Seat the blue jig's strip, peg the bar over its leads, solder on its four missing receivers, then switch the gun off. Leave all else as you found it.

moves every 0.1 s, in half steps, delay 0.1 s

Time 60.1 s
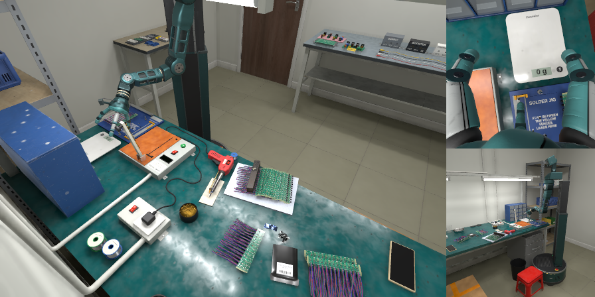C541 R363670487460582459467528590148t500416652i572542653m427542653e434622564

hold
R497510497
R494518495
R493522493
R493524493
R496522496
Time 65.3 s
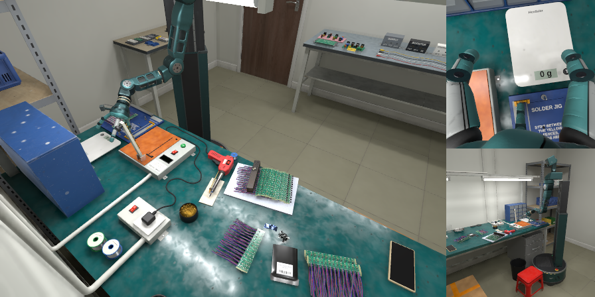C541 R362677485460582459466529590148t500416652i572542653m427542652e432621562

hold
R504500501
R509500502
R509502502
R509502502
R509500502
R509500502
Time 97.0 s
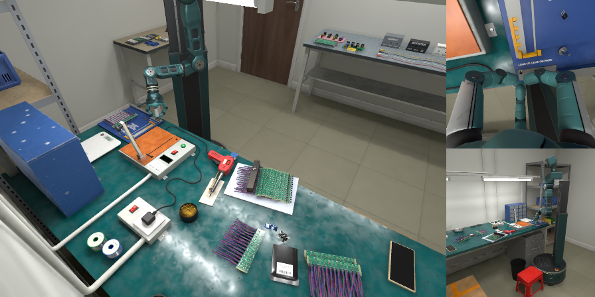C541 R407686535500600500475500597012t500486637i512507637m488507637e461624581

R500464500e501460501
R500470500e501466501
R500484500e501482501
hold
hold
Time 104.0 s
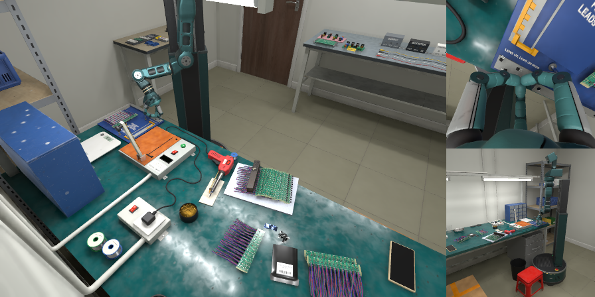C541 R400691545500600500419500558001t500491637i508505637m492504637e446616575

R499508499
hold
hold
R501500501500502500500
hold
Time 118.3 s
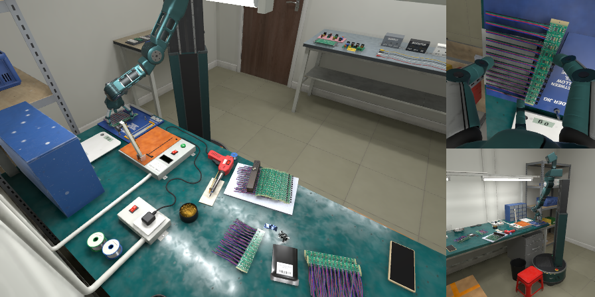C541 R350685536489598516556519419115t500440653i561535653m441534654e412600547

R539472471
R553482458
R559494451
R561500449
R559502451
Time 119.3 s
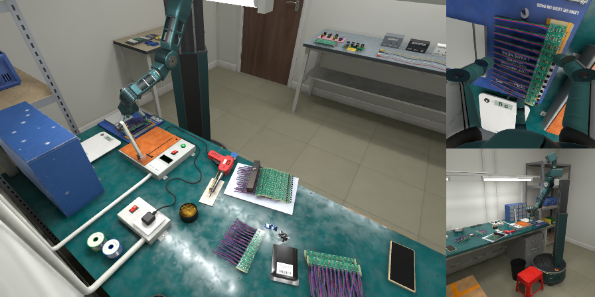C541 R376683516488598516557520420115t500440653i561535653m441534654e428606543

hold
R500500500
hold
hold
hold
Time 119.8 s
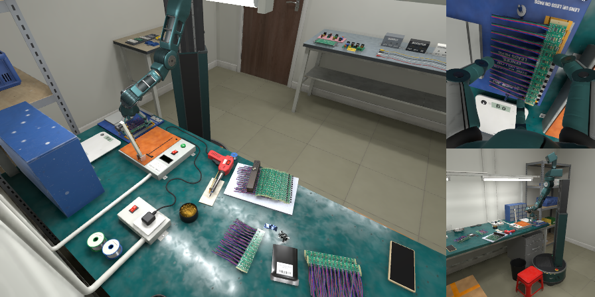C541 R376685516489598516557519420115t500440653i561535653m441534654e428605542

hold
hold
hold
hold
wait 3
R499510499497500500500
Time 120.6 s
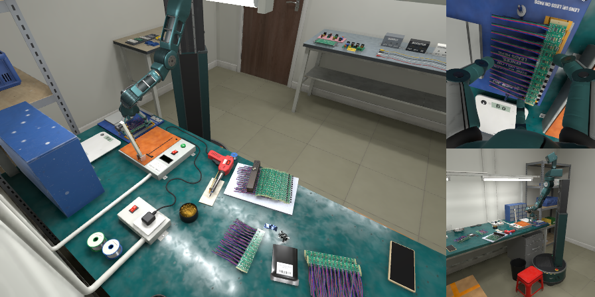C541 R376685516489598516557519420115t500440653i561535653m441534654e428605542

R499518499
R499512501499500501500
R500506500
R500504500
hold
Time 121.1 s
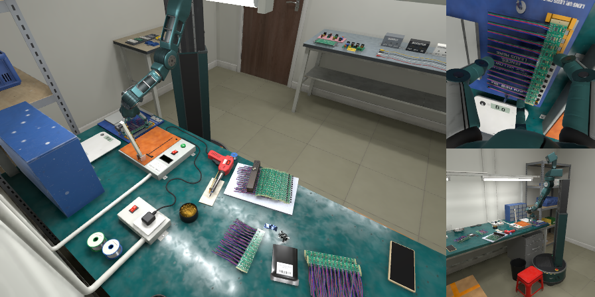C541 R376687516488598514557518420115t500440653i561535653m442534653e428605542

hold
R499500499500500500500 B500500500
hold
R500500500
hold
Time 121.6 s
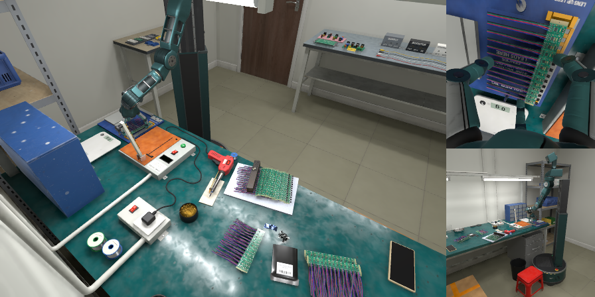C541 R376687516487598513557518420115t500440653i561535653m441534653e428605542

hold
R501502501t500498500i491495501m508496501
R500502503501500499500t500492500i497498501m501499501
Rt500486499i503502499m495503499
Rt500488499i505503499m494503499
Ri505503499m494503499
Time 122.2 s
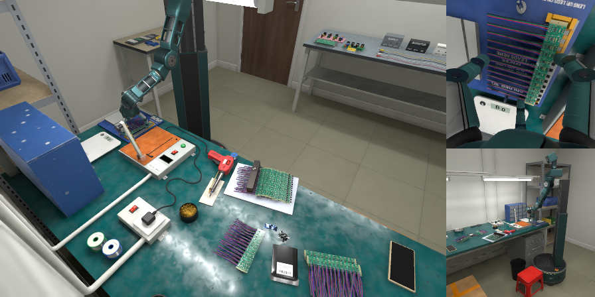C541 R376687516488598513557518420125t500429653i562536653m439535653e428605543

Ri503502500m494503499
Rt500499500i501500500
Rm499501500
R500500500m501499500
hold
hold
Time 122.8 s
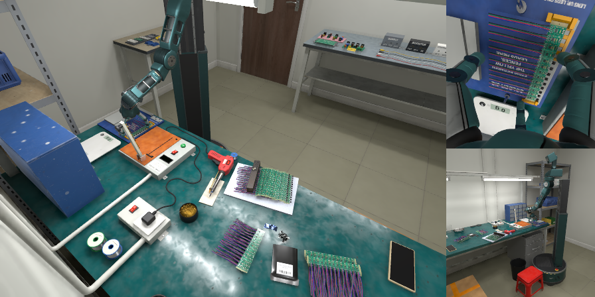C541 R376687516488598514557518420135t500425653i566538652m434538652e428605542

hold
hold
hold
R500496500
R500490500
R500478500
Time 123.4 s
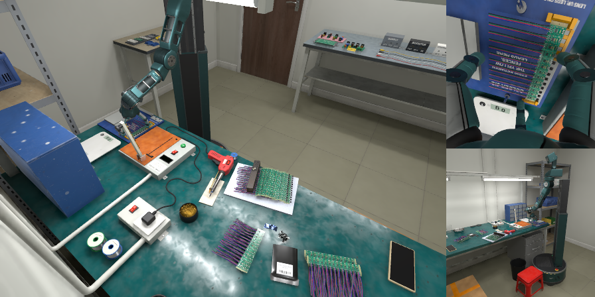C541 R376687516488598514557518420134t500425653i566538652m435538652e428605542

R500468500
R501462501
R500458500
R500468500
R500482500
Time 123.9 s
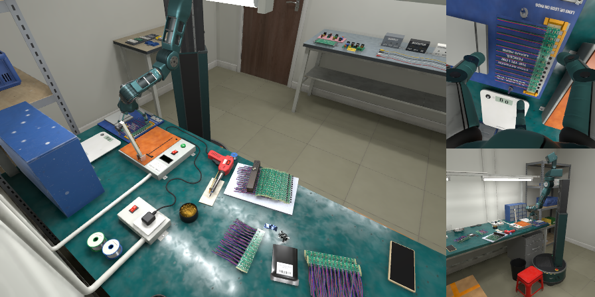C541 R376678516488598514557518420134t500425653i566538652m435538652e430607545

hold
R500498500
hold
hold
R501496514492522509500t500501500i499499500m501499500
R502492531481546518500t500506500i494497500m506497500
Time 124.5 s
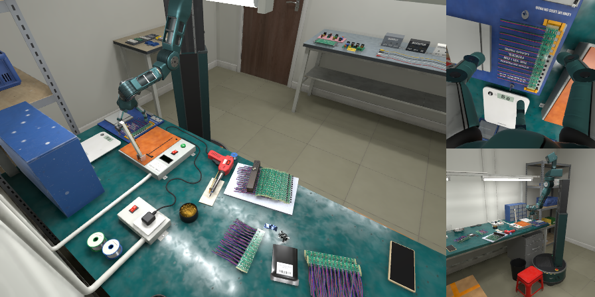C541 R376676516488598514557518420134t500425653i566538652m435538652e431608546

R502494537476556521500t500511500i489494500m511494500
R501498535473558522500t500510500i489494500m511494500
R501500533471560520500t500507500i489494500m511494500
R500500530471560517500t500505500i489494500m511494500
R500500527470560516500t500505500i489494500m511494500
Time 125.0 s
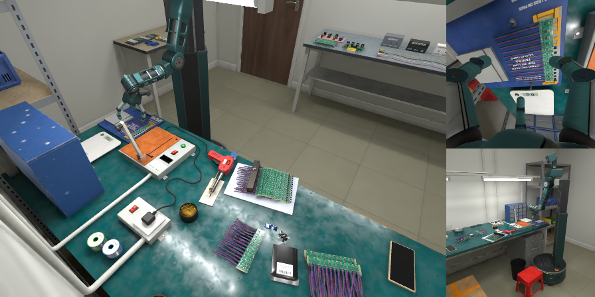C541 R376675524474596501508503400107t500436653i553531652m447531652e435612556

R502502525468560515500t500506500i489494500m511494500
R502502525467560513500t500508500i490494500m510494500
R502500525467560511500t500509500i490494500m510494500
R500500524464560508500t500509500i490494500m510494500
R500500524463560505500t500510500i491495500m509495500
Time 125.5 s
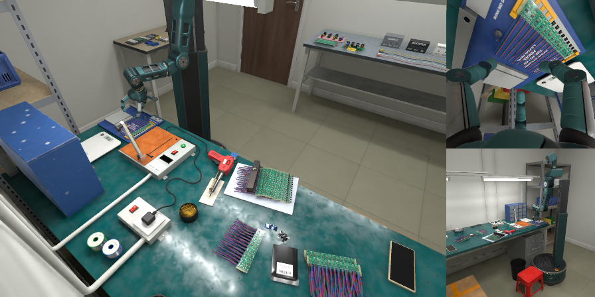C541 R375675531459591491455472415076t500447653i537522652m463521652e440615565

R500500524463560502500t500512500i496497500m504497500
R499500523463560502500t500512500i497498500m503498500
R500500521463560499500t500505500
R501500523463560497500t500508498i487492496m513492496
R501500523464558495500t500503500i499499500m501500500
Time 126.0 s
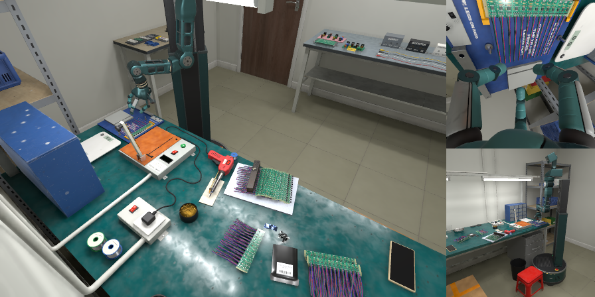C541 R375674537451586486421449467052t500463653i529517652m471517652e446616573

R500500521466558494500t500506499i495497499m505497499
R499500523467560489500t500501501i505503502m494503502
R499500523467560486500
R499500523468560485500
R500500521471562485500
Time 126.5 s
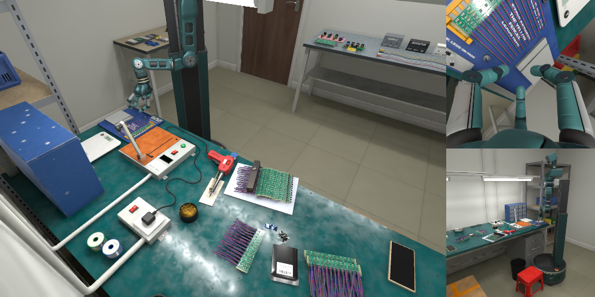C541 R375674543451586487416456531045t500468652i526515652m474515652e452617576

R500500521472562483500
R499500523473562482500
R499500523476562479500
R499500523479562479500
R499500523482562478500
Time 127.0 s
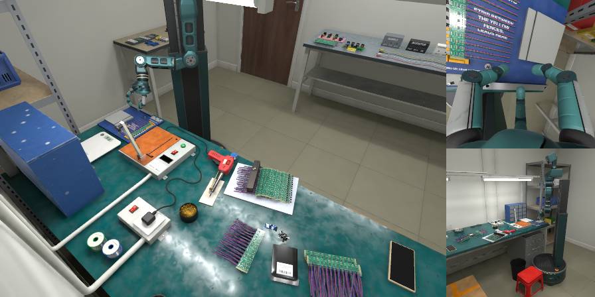C541 R375674550460591491445484582048t500467653i527516653m472516653e454617577

R497500524483564477500
R497500524486564477500
R499500526489564477500
R497502527491564476500
R496504529493566475500
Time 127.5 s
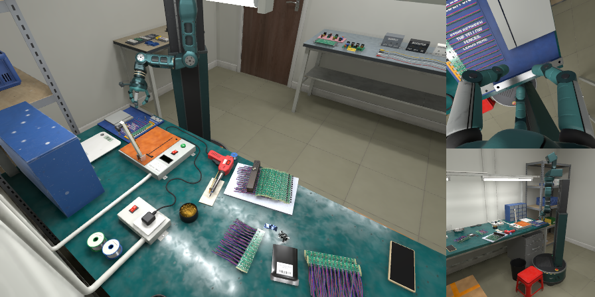C541 R375675556477597496501504600048t500467653i527516653m472516653e454617577

R498510530496566475500
R498516530497562476500
R499524523499544483500
R499530513501524490500
R502520504501512496500
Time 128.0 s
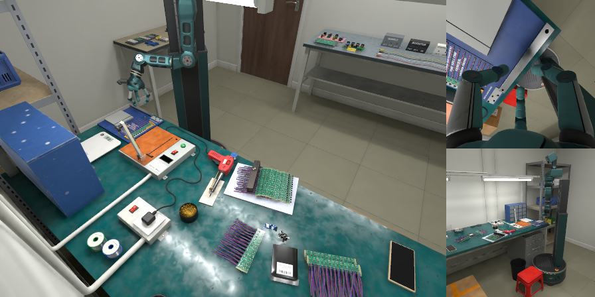C541 R374678564498600499554502584048t500467653i527516653m472516653e451617577

hold
hold
R500500500
hold
hold
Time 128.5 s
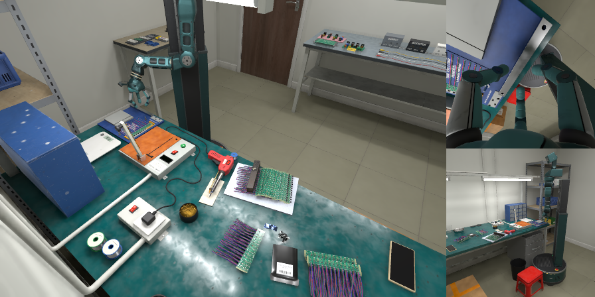C541 R374681565500600500559500581048t500467653i527516653m472516653e451617577

R499510499
R500520500
R501528499
R500532500
R500528500
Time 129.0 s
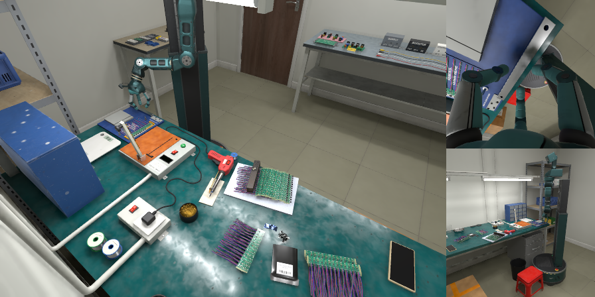C541 R374685564500600500559500581048t500467653i527516653m472516653e450617577

R500520500
R501510499
hold
hold
hold
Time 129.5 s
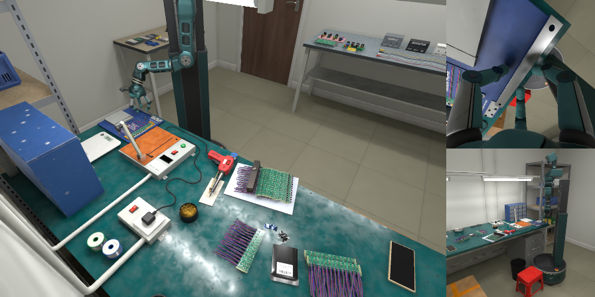C541 R374689564500600500559500581048t500467653i527516653m472516653e449616577

Rt500503500i497498500m503498500
Rt500509500i492496500m508496500
Rt500513500i489494500m511494500
Rt500507500i495497500m506497500
Rt500504498i494496497m506497497
Rt500508495i488493493m511493493
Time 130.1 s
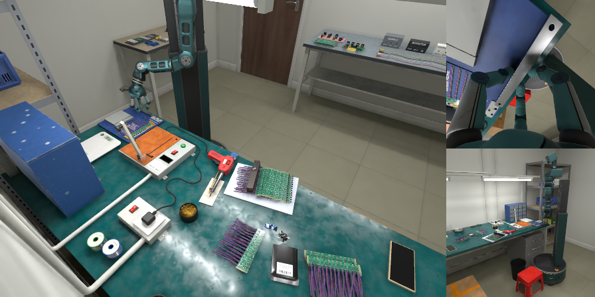C541 R374689564500600500559500581029t500477653i520512653m480512653e449616577

Rt500514493i482490490m517490490
Ri486492492m514492493
Rt500517493i489493495m511493495
Rt500516493i488493493m512493494
hold
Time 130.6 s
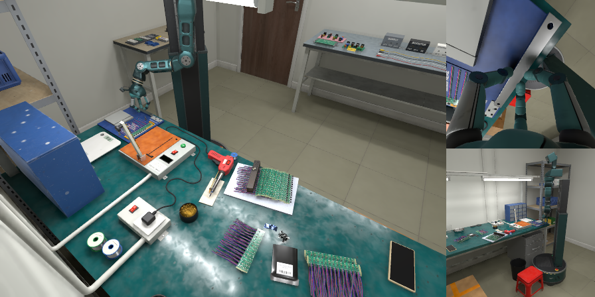C541 R375690564500600500559500581019t500477652i513508649m487508649e449617577

hold
hold
R500500500
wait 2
R500482500
R500462500500498500500
R499440499500486500500
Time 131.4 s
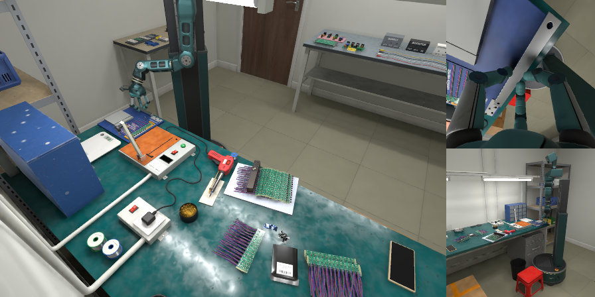C541 R375687564500600500558500581018t500476653i512507649m488507649e450617577

R500424497500472500500i491494494m509494494
R497428482500460500500i489494494m510494494
R495444463500452500500
R493468448500448500500
R492488442499448499500
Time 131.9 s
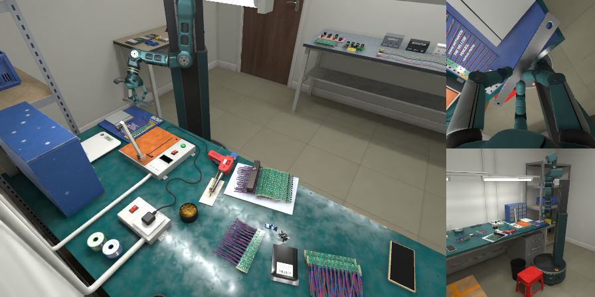C541 R374671559499600500529500596017t500476653i511507649m488507649e446616577

R493496441499448499500
R495498442500446500500
R495498445500446500500
R495496445499448499500
R494496444499448499500
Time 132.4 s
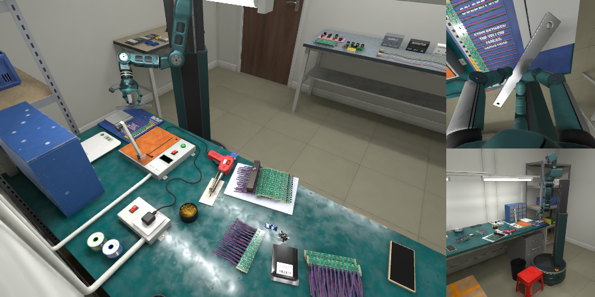C541 R373671543500600501479499598017t500475653i511507649m489507649e435615573

R493498441499448499500
R493498441500448500500
R493502441500448500500
R494522449499450499500
R496542462499454499500
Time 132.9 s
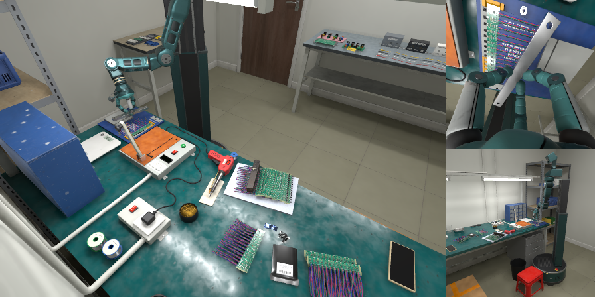C541 R371672527500600501435499576017t500475653i511506649m489507649e422610565

R500546482497466500500
R501538496499478501500
R501520501500490500500
hold
hold
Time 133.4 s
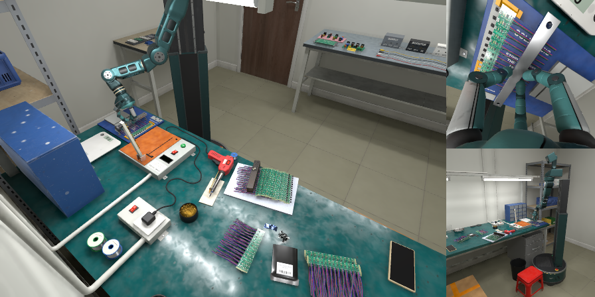C541 R371682523500600500419500559017t500475653i511506649m489507649e415606559

hold
R500502503
R499504504
hold
hold
R500502500
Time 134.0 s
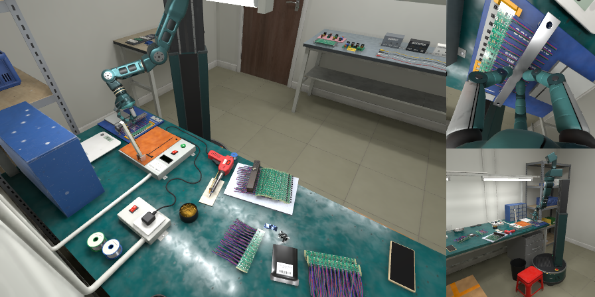C541 R371683524500600500419500559017t500475653i511506649m489507649e414605560

R500506500
R500508500
R500508500
R500510500i491494494m508494495
R500508500
